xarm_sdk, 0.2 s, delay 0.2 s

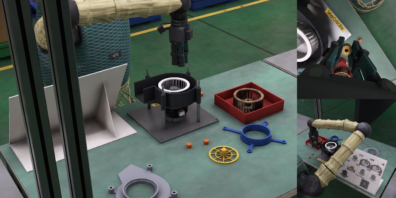R 528 77 177, 0 1 -100, -39 92 1, 21. Base. Camera 1816 -1129 987, -68 55 -49, 65 76 -4
arm.set_servo_cartesian([527.5, 76.8, 177.2, 179.7, 0.2, -157.3])
arm.set_gripper_position(162)
base.move(0.0, 0.0, 0.0)

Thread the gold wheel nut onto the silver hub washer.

arm.set_servo_cartesian([578.3, -3.6, 214.2, 180.1, -0.4, -142.3])
arm.set_gripper_position(86)
